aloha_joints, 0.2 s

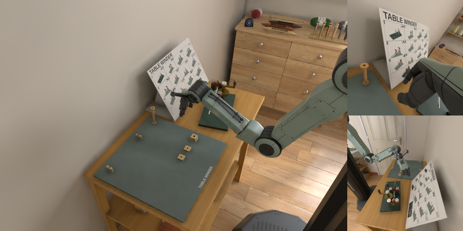R joints 13 18 99 -26 -86 61, 656 -213 101, 25 5 -97, 26 -96 2, 17, tips 19 31 149, 20 81 150, 8 52 90, -13 49 80. Torso joints 675. Base. Camera 332 761 976, 26 -70 -66, -94 -34 -2
[0.233, 0.310, 1.733, -0.461, -1.497, 1.060, 0.15, 0.019, 0.031, 0.149, 0.020, 0.081, 0.150, 0.008, 0.052, 0.090, -0.013, 0.049, 0.080, 0.675, 0.000, 0.000, 0.000]

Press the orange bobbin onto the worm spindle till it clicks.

[0.184, 0.278, 1.724, -0.526, -1.434, 1.325, 0.14, 0.019, 0.030, 0.149, 0.020, 0.081, 0.150, 0.008, 0.052, 0.090, -0.013, 0.048, 0.080, 0.675, 0.000, 0.000, 0.000]
